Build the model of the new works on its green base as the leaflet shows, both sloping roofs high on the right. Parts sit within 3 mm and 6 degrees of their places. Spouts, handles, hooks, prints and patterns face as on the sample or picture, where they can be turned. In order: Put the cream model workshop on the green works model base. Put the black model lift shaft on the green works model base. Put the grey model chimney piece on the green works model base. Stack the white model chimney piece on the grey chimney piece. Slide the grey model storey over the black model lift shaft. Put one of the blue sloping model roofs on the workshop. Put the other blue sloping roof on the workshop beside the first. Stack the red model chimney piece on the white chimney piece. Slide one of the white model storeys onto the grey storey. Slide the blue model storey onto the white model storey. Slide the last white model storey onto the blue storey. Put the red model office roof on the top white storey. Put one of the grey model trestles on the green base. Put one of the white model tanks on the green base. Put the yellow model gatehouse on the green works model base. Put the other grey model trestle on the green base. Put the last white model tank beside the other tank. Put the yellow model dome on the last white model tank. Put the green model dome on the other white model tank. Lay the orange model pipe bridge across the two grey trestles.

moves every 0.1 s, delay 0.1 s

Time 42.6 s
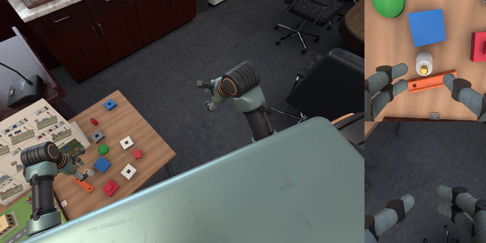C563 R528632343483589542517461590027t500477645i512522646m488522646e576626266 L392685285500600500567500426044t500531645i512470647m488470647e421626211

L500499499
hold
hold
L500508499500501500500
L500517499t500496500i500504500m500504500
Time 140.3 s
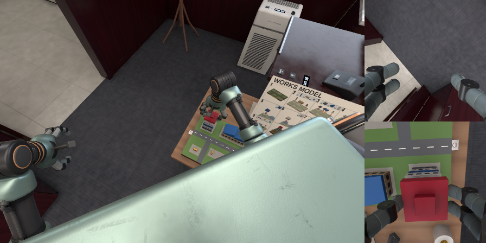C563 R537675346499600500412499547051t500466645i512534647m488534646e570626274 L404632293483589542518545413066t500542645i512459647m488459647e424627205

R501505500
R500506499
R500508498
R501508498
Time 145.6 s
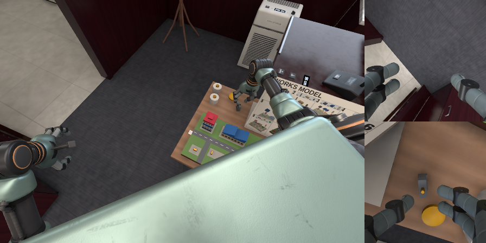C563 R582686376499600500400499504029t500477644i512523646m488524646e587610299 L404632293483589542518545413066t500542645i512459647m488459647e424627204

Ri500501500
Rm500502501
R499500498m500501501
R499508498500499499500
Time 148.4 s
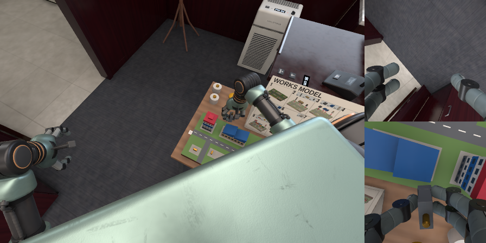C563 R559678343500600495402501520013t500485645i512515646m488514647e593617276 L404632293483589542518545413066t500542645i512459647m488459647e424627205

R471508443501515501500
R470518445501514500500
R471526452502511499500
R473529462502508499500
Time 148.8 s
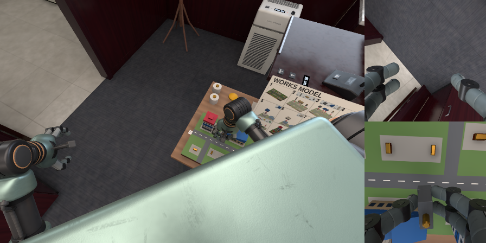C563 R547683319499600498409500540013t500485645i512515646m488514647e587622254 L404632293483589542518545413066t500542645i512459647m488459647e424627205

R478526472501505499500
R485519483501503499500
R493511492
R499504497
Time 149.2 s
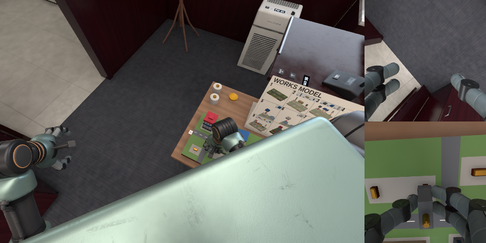C563 R539693309501600500412501547013t500485645i512515646m488514647e571625237 L404632294483589542518545413066t500542645i512459647m488459647e425627206

hold
hold
R501501500500500502500
R501504501500500503500
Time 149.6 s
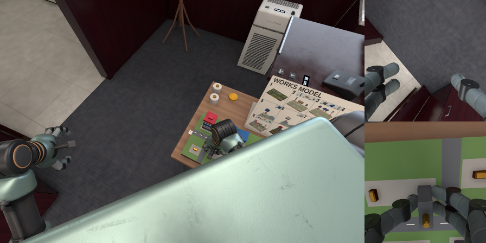C563 R538694309500600500412500547013t500485645i512515646m488514647e569625236 L404632293483589542518545413066t500542645i512459647m488459647e424627205

R501506501
R501506500
R500506499
R500506499
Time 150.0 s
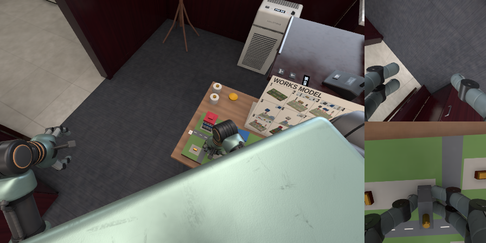C563 R538697309498600500412498547013t500485645i512515646m488514647e571625237 L404632293483589542518545413066t500542645i512459647m488459647e424627205

R500504500
hold
hold
R501500499t500512495i500490496m500490496
R501499499t500504499i500497499m500497499
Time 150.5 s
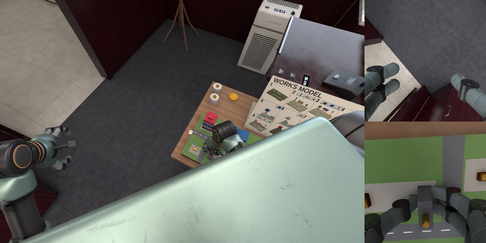C563 R538698309498600500412498547013t500485645i512514646m488514646e571625238 L404632294483589542518545413066t500542645i512459647m488459647e424627205

Rt500499500i500501500m500501500
Rt500498500i500502500m500502500
Rt500497500i500503500m500503500
Rt500496500i500504500m500504500
Rt500494500i500506500m500506500
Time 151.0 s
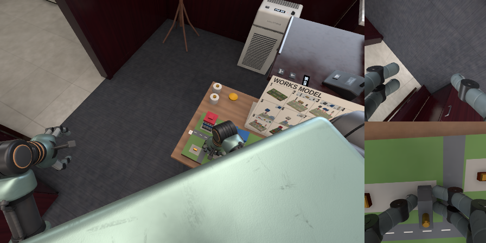C563 R539698309498600500412498547017t500482645i512517646m488517647e571625237 L404632293483589542518545413066t500542645i512459647m488459647e424627205

hold
hold
R500490500m500502500
R500480500
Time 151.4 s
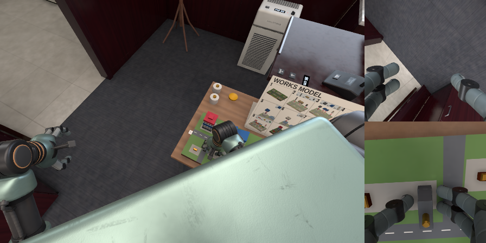C563 R539697309498600500412498547029t500476645i512522646m488522647e571625237 L404632293483589542518545413066t500542645i512459647m488459647e424627205

R501472499
R501469499
R500473501
R499480506t500495500i500505500m500504500
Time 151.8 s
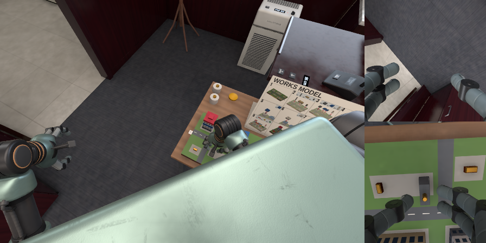C563 R538685309498600500412498547029t500476645i512523646m488523647e573624237 L404632293483589542518545413066t500542645i512459647m488459647e424627205

R497480517501501500500t500487500i500513500m500513500
R496477528501501499500t500482500i500518500m500518500
R495475540501500498500
R495475550502500498500t500492500
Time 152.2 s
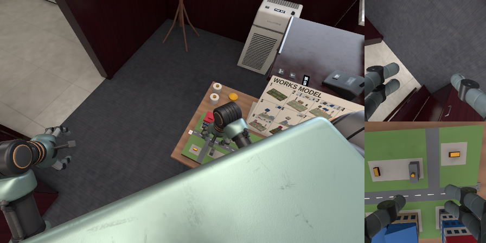C563 R537676319499600501412499547055t500463645i512535647m488535647e573626245 L404632294483589542518545413066t500542645i512459647m488459647e424627205

R498480555503500497500
R502487557504500497500m500501500
R505496558505500497500
R509505556506499497500
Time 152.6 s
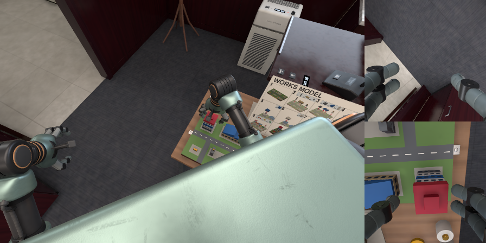C563 R537669344503600506412500547066t500458645i512541646m488541647e569628267 L404632293483589542518545413066t500542645i512459647m488459647e424627205

R512512554507499497500
R515518554507499496500
R515522552506500497500
R515524550506500498500
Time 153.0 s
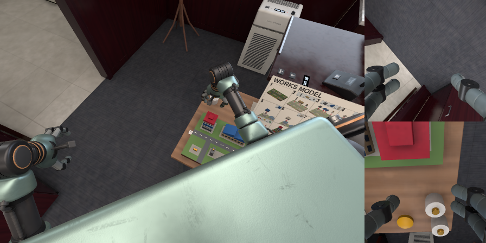C563 R542675368508599514411501546066t500458645i512541646m488541647e566624284 L404632293483589542518545413066t500542645i512459647m488459647e424627205

R515524546506500498500
R512522538505500498500
R508517526504500498500
R504512514504500499500
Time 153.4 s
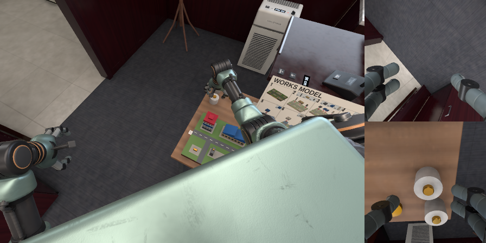C563 R548685387511597520412501547066t500458645i512541646m488541647e562619298 L404632293483589542518545413066t500542645i512459647m488459647e424626204

R502506505
hold
hold
hold
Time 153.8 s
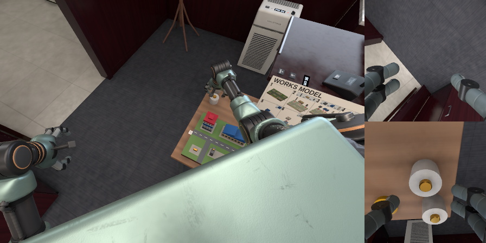C563 R549688390512597523412500547066t500458645i512541646m488541647e560617301 L404632293483589542518545413066t500542645i512459647m488459647e424627205

R499507499500500499500
R499516498t500504500i500496500m500496500
R499523498t500512500i500488500m500488500
R500527498t500512500i500488500m500488500
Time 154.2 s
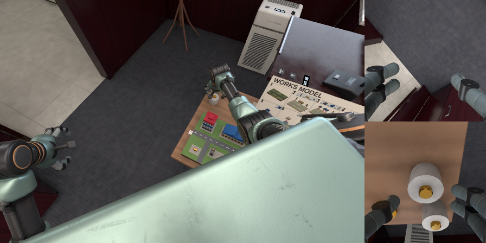C563 R549691390513597523412501547065t500459645i512541646m488540647e559617301 L404632293483589542518545413066t500542645i512459647m488459647e424627205

R500523499t500503500i500497500m500497500
R500516499t500511497i500491498m500491498
R500507499t500518495i500487497m500487497
Rt500521494i500484496m500484496
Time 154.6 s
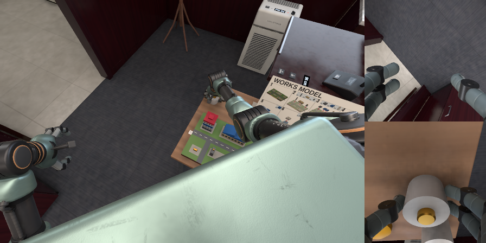C563 R549702390513597523412501547046t500468645i512531646m488531646e556615304 L404632293483589542518545413066t500542645i512459647m488459647e424627205

R501500498t500519495
Ri500485497
Rt500517495
Rt500516496i500486498m500486497
R501499499m500487497
R501494499t500515496i500487497
R500487498i500488497
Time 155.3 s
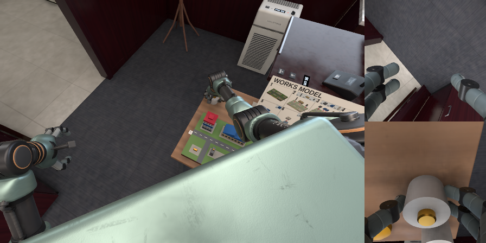C563 R549702390513597523412500547044t500469645i512531646m488530646e555615305 L404632293483589542518545413066t500542645i512459647m488459647e424627205

R500476494m500488498
R500467488t500514497i500488498
R500461480
R500459473m500489498
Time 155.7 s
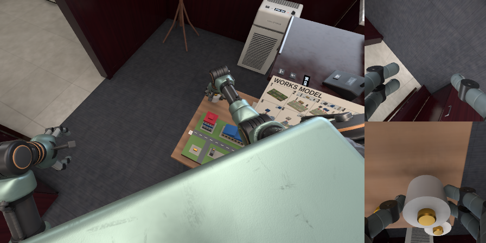C563 R549690386513597523412500547044t500469645i512531646m488530646e560618298 L404632293483589542518545413066t500542645i512459647m488459647e424626204

R501461472
R503462473t500514497i500490498m500490498
R503468479t500513497
R502478487
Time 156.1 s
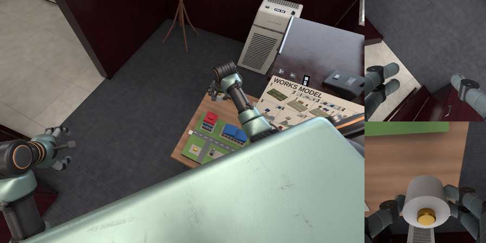C563 R549674375513596523412500547044t500469645i512530647m488530647e568623288 L404632293483589542518545413066t500542645i512459647m488459647e424627205

R501488493m500491498
R500496497
hold
hold
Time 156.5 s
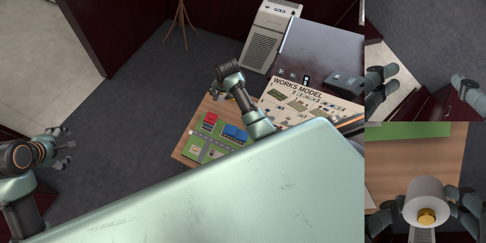C563 R549670373513597523412500547044t500469645i512530647m488530646e571623286 L404632293483589542518545413066t500542645i512459647m488459647e424627205

hold
B496500500
B486499500
B472497500
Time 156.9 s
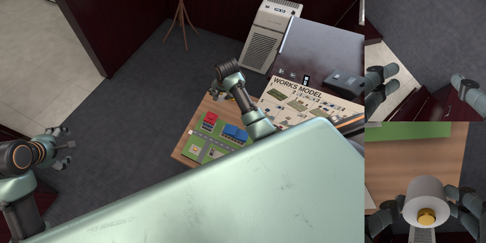C563 R550670372513597522412501547044t500469645i512530647m488530646e571623285 L404632293483589542518545412066t500542645i512459647m488459647e424626204

Rt500512497 B460496500
B451496500
B443495500
B440495500
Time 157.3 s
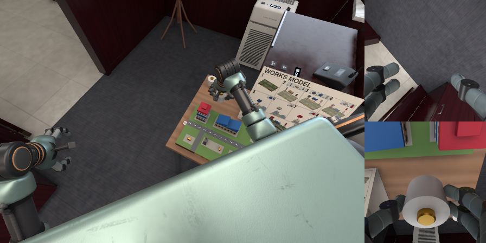C563 R550670371513597522412501547045t500469645i512530647m488530646e572623284 L405632292483589542518545412066t500542645i512459647m488459647e425626202

B439495500
B440495500
B443495500
B452496500
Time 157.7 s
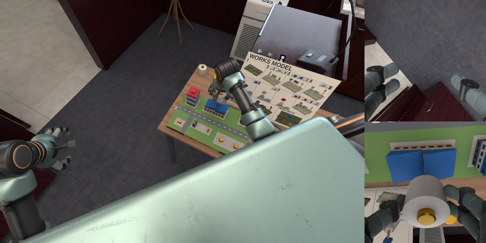C563 R549670373513597523412500547045t500469645i512530647m488530646e570623289 L404632293483589542518545413066t500542645i512459647m488459647e423627208

B462497500
B472498500
B485499500
R498501503
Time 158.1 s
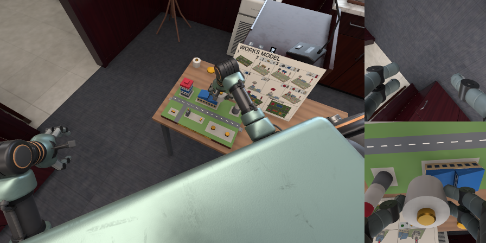C563 R549669374512596523412500547045t500469645i512530647m488530646e570623288 L404632294482589543518545413066t500542645i512459647m488459647e423627207

hold
hold
hold
hold
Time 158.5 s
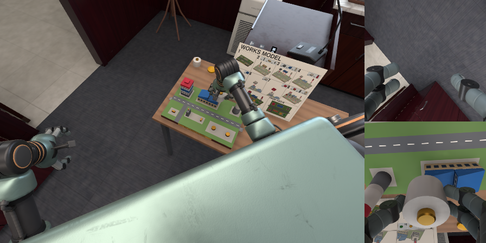C563 R550670372513597522412501547045t500469645i512530647m488530646e571623285 L404633293483589542518545412066t500542645i512459647m488459647e425626204

hold
hold
hold
hold
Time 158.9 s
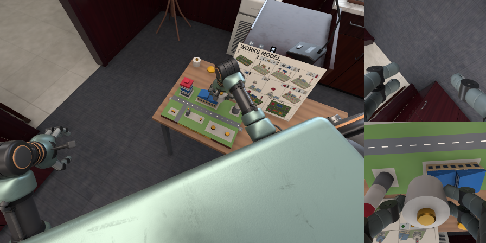C563 R549670373513597523412500547045t500469645i512530647m488530646e571623286 L404632293483589542518545413066t500542645i512459647m488459647e424627205

hold
R502503491
R505507480
R509512468
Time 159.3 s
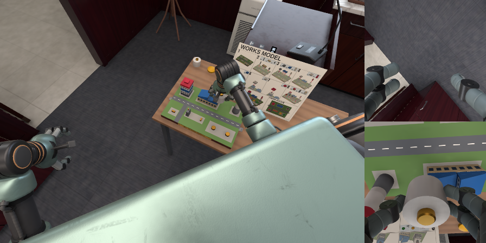C563 R550671371513597522412501547045t500469645i512530647m488530646e572623284 L404632293483589542518545412066t500542645i512459647m488459647e424627204

R512517457
R515521449499500500500
R518523445
R517525449499500501500
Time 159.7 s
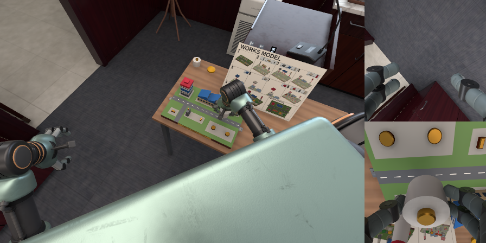C563 R555678354513597522412501547045t500469645i512530647m488530646e581624269 L404632293483589542518545413066t500542645i512459647m488459647e424627205

R514527454
R509521469
R504516481
R501508492
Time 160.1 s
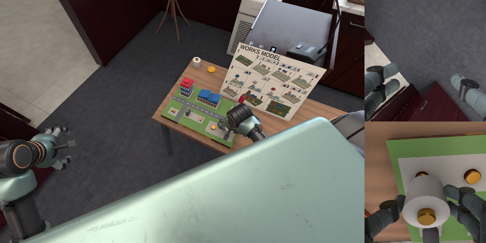C563 R560690335512597522412500547045t500469645i512530647m488530646e589621253 L404632294483589542518545413066t500542645i512459647m488459647e424627205

hold
hold
hold
R501502498
R501505498500500501500
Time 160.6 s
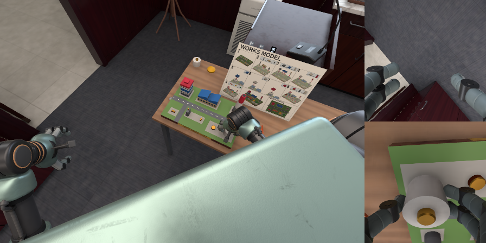C563 R561691333512597521412500547045t500469645i512530647m488530646e589621251 L404632293483589542518545413066t500542645i512459647m488459647e424627205

R500506499
R500506499
R500506499
R500506499
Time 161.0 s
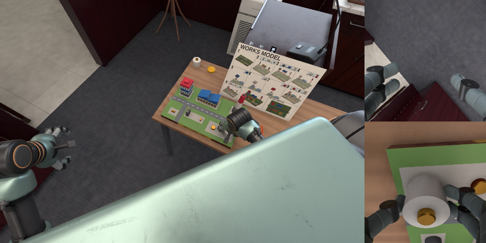C563 R561694333511597521412500547045t500469645i512530647m488530646e588621251 L404632293483589542518545413066t500542645i512459647m488459647e424627205

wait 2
R501500499
hold
Rt500509498i500492498m500493499
Rt500503500i500497500m500498500
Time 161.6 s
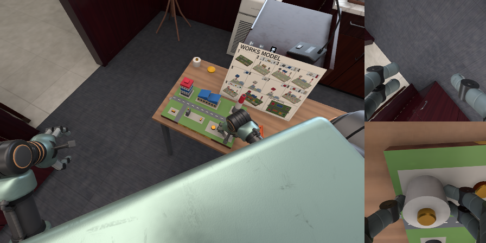C563 R561696333511597521412500547045t500469645i512531647m488531647e588622251 L404632293483589542518545413066t500542645i512459647m488459647e424627205

R501499499t500499500i500501500m500501500
Rt500498500i500502500m500502500
R500499499t500497500i500503500m500503500
Rt500496500i500504500m500504500
Rt500492500i500507500m500507500
Rt500494500
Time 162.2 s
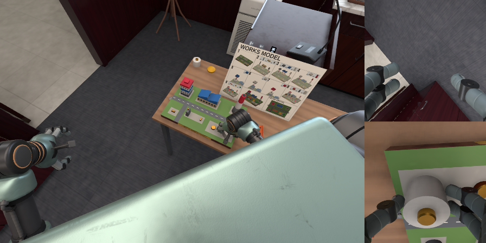C563 R561696333511597521412500547051t500465645i512534647m488534647e588622251 L404632293483589542518545413066t500542645i512459647m488459647e424627205

hold
R500498499t500498500
R500490499
R501480499
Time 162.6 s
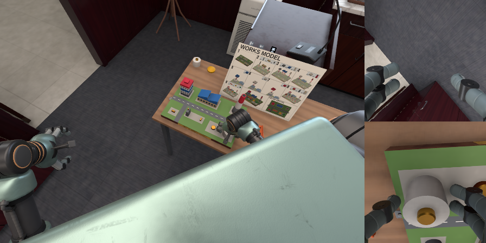C563 R561695333511597521412500547063t500459645i512539647m488539647e588622251 L404632293483589542518545413066t500542645i512459647m488459647e424627205

R501472499
R503470499499502500500
R511475498498504500500
R522483497496507501500
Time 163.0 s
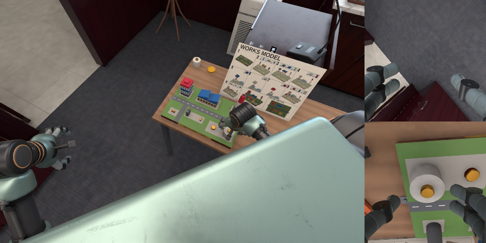C563 R562683333511597520413500549063t500459645i512539647m488539647e594619252 L404632293483589542518545413066t500542645i512459647m488459647e424627205

R538494496494510502500
R551501496493511502500t500504500i500496500m500496500
R559507495493511503500t500505500i500495500m500495500
R561511495492511504500t500505500i500495500m500495500
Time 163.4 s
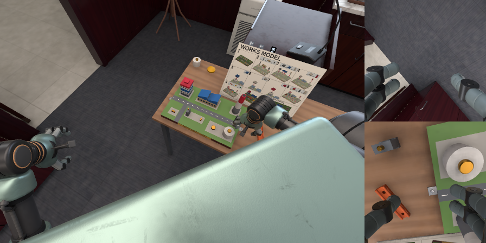C563 R580682331511599510421503561061t500460645i512538647m488538647e614603261 L404632293483589542518545413066t500542645i512459647m488459647e424627205

R563512494492511504500t500505500i500495500m500495500
R560512493493511504500t500501500i500499500m500499500
R559512490493510505500t500506499i500495499m500495499
R560511487493509505500t500503500i500497500m500498500
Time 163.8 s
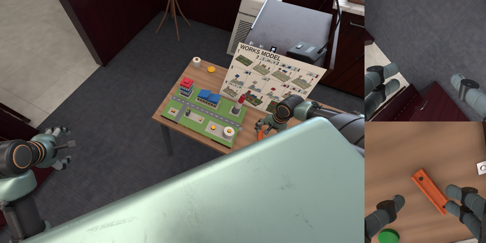C563 R604687329506600498430506571052t500465645i512534647m488534647e626581271 L404632293483589542518545413066t500542645i512459647m488459647e424627205

R561510482494509506500t500505499i500496499m500495499
R557509477495509506500t500500501i500500501m500500501
R554507471496508505500
R552505465497507505500i500501500m500501500
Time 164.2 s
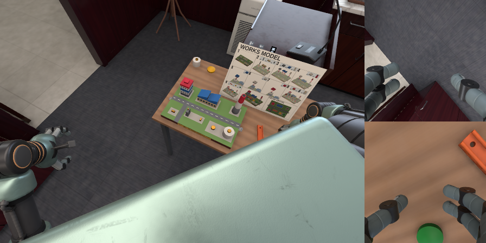C563 R630692321497599489440507580044t500469645i512531646m488530646e628576273 L404632293483589542518545413066t500542645i512459647m488459647e424627205

R549502459498506505500
R543500455500505505500
R536499455502504503500
R527499460503503502500
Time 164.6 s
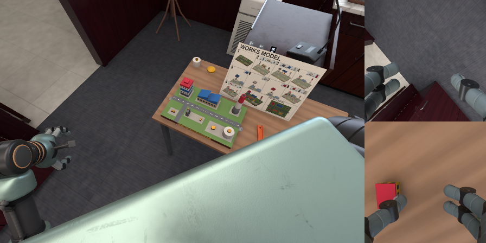C563 R654694302486598487449504586047t500468646i512531646m488531646e629577269 L404632293483589542518545413066t500542645i512459647m488459647e424627205

R517501471503502501500
R509502481
R503501491501501500500
hold
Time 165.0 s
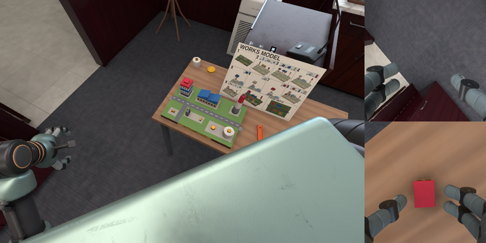C563 R661695291485598491451500587047t500468646i512531646m488531646e629577264 L404632293483589542518545413066t500542645i512459647m488459647e423627205

hold
hold
hold
hold
R498498500
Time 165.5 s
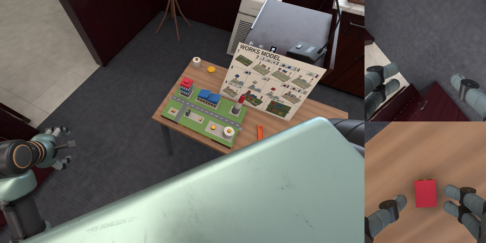C563 R661695291485598491451500587047t500468646i512531646m488531646e629577263 L404632293483589542518545413066t500542645i512459647m488459647e424627205

hold
hold
hold
R499508499t500509499i500492500m500492500
R499517498500499500500t500512499i500489500m500488500
